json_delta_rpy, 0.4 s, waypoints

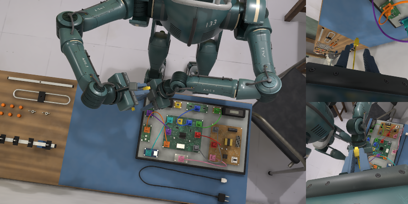R 417 -145 429, -36 61 -71, 86 50 0, 13. L 423 -155 207, 33 -62 -71, 89 46 1, 34. Base. Camera 666 -87 1420, -21 -2 -98, -14 99 1

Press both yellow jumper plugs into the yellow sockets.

{"right": {"position": {"x": 0.1, "y": -0.1, "z": 0.0}, "grip": 0.00}, "left": {"position": {"x": 14.3, "y": -30.2, "z": -34.5}, "rotation": {"roll": 0.5, "pitch": 0.1, "yaw": -1.5}}, "base": {"forward": -0.1, "left": -0.1, "turn_left": 0.0}}
